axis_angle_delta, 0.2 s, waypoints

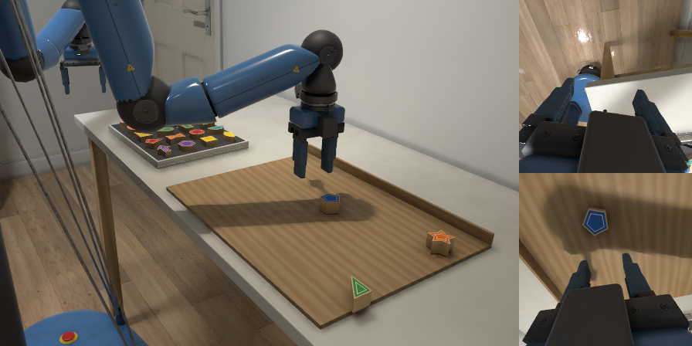R 411 -416 76, 0 1 -100, -96 28 0, 52. L 355 447 68, 0 0 -100, 87 -50 0, 94. Base. Camera -286 -997 462, 63 66 -41, 73 -68 2

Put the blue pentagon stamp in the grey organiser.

right position: -0.7 -4.2 -0.4; rotation: -0.16 0.08 0.98 3.7
left position: 0.0 0.0 0.0; rotation: 0.12 -0.23 -0.97 0.9
base: 0.0 0.0 0.0
